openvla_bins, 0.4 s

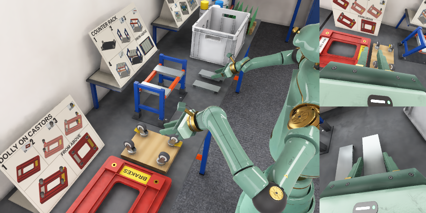R 348 -202 1843, -73 19 65, 46 -57 68, 58. L 21 83 1092, -75 22 62, 42 -57 71, 26. Base. Camera 1074, 1 -76 -64

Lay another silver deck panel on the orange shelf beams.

113 94 84 126 129 128 110 128 128 128 128 128 128 61 128 128 128
